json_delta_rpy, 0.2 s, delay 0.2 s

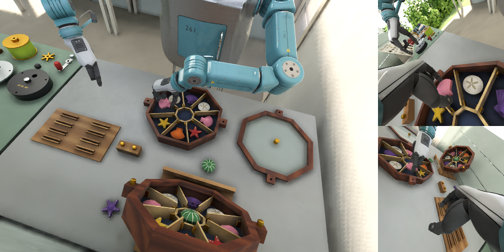R 466 -306 132, 0 0 -100, 71 71 0, 33, tips 15 13 125, 15 80 125, 6 43 74. L 440 -59 61, 0 0 -100, 3 100 0, 29, tips 15 -16 124, 15 -77 125, 6 -45 64. Base. Camera 885 115 629, -54 -8 -84, -26 96 7

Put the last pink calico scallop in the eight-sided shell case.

{"right": {"grip": 0.34}, "left": {"position": {"x": 0.7, "y": 0.1, "z": -3.5}, "grip": 0.15}}
